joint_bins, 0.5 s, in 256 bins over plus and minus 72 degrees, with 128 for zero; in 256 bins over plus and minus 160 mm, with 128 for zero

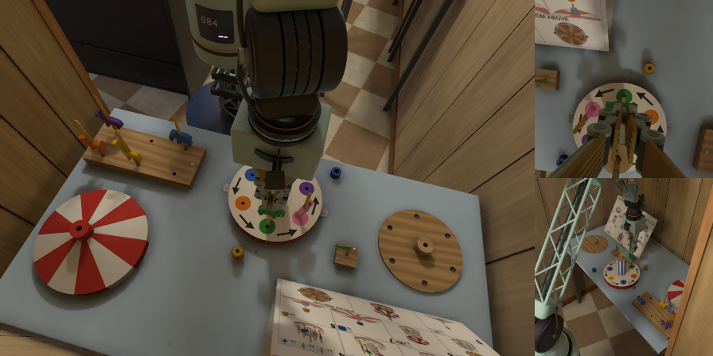R joints -25 43 102 0 35 -155, 739 338 192, 0 1 -100, 0 -100 -1, 6. Torso joints 150. Camera 994 367 733, -48 -8 -88, -25 97 5

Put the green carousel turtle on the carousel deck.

128 130 128 128 126 128 0 128
